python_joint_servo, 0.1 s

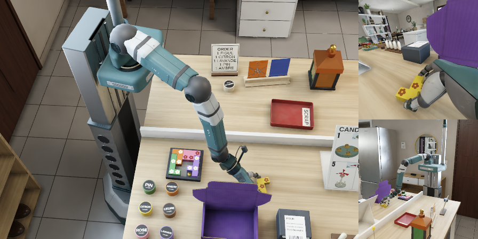R joints 20 95 74 -46 60, 668 -179 822, 65 32 -68, 44 -90 0, 50, tips 15 4 124, 15 93 125, 6 44 74. Torso joints 878. Base. Camera 648 -982 2373, -22 54 -81, 95 30 -6
arm.servo_j([0.344, 1.659, 1.289, -0.800, 1.056])
arm.gripper.move(0.050)
arm.move_thumb(0.015, 0.004, 0.124)
arm.move_index(0.015, 0.093, 0.125)
arm.move_middle(0.006, 0.044, 0.074)
torso.move(0.878)
base.move(0.000, 0.000, 0.000)

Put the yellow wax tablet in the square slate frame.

arm.gripper.move(0.034)
arm.move_thumb(0.016, 0.013, 0.124)
arm.move_index(0.016, 0.084, 0.126)
arm.move_middle(0.006, 0.044, 0.072)
